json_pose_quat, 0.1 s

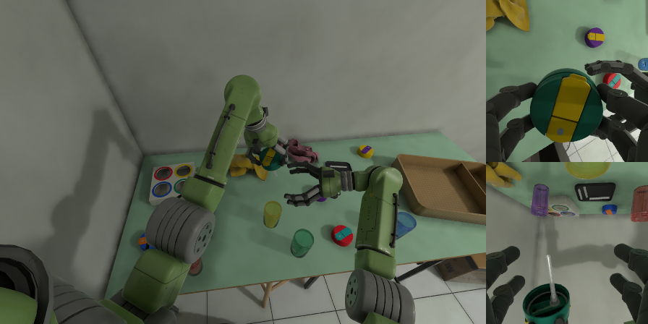R 552 -86 257, 10 93 -36, -99 6 -12, 100, tips 19 -58 147, 18 58 147, -18 58 147, -18 -58 147. L 580 -10 337, 16 -33 -93, -17 -94 31, 60, tips 19 37 146, 18 -39 146, -18 -37 146, -18 36 146. Base. Camera 114 11 807, 68 10 -73, 14 -99 0
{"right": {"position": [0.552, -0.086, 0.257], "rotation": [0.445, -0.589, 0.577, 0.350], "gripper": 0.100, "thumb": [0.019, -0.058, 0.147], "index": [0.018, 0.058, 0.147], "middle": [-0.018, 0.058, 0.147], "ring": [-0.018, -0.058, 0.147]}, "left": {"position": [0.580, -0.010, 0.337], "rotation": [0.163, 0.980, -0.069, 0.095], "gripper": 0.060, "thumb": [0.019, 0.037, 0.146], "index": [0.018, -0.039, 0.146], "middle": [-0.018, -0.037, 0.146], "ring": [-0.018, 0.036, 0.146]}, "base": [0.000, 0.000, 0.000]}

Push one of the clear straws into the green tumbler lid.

{"right": {"position": [0.520, -0.137, 0.256], "rotation": [0.427, -0.581, 0.594, 0.357], "gripper": 0.093, "thumb": [0.019, -0.054, 0.147], "index": [0.018, 0.055, 0.147], "middle": [-0.018, 0.056, 0.147], "ring": [-0.018, -0.057, 0.147]}, "left": {"position": [0.586, -0.003, 0.343], "rotation": [0.159, 0.982, -0.007, 0.098], "gripper": 0.045, "thumb": [0.018, 0.001, 0.132], "index": [0.021, 0.014, 0.123], "middle": [-0.015, 0.013, 0.123], "ring": [-0.015, -0.013, 0.123]}}
